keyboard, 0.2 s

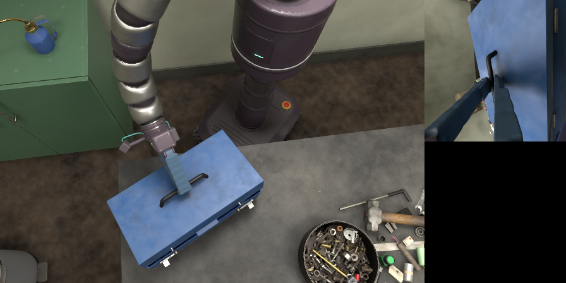R -70 918 189, 38 56 -74, -31 83 46, 12. Camera 1134, 1 94 34, 100 -1 0

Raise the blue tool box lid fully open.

> a13 r17 w20 x3
